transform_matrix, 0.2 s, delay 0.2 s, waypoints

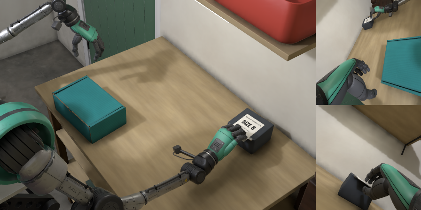R 696 -383 876, 88 -1 -47, 47 0 88, 14, tips 15 32 125, 21 62 125, 4 61 125, -12 62 122, -27 64 110. L 531 200 983, -9 11 -99, -64 76 14, 57, tips 15 -11 125, 21 -82 125, 4 -83 125, -12 -83 122, -28 -85 109. Base. Camera -211 -941 1978, 51 52 -68, 72 -70 0
right matrix: 0.010 0.472 0.882 0.696 1.000 0.002 -0.012 -0.383 -0.007 0.882 -0.472 0.876; gripper: 0.014; thumb: 0.015 0.032 0.125; index: 0.021 0.062 0.125; middle: 0.004 0.061 0.125; ring: -0.012 0.062 0.122; little: -0.027 0.064 0.110
left matrix: -0.767 -0.635 -0.089 0.531 -0.641 0.760 0.106 0.200 0.000 0.138 -0.990 0.983; gripper: 0.057; thumb: 0.015 -0.011 0.125; index: 0.021 -0.082 0.125; middle: 0.004 -0.083 0.125; ring: -0.012 -0.083 0.122; little: -0.028 -0.085 0.109
base: 0.000 0.000 0.000

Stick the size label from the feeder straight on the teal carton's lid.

right matrix: 0.001 0.475 0.880 0.696 1.000 0.000 -0.001 -0.383 -0.001 0.880 -0.475 0.876; gripper: 0.000; thumb: 0.015 0.040 0.125; index: 0.021 0.053 0.126; middle: 0.004 0.053 0.126; ring: -0.012 0.054 0.122; little: -0.027 0.055 0.109
left matrix: -0.761 -0.644 -0.079 0.531 -0.649 0.753 0.105 0.200 -0.008 0.131 -0.991 0.983; gripper: 0.056; index: 0.021 -0.083 0.125
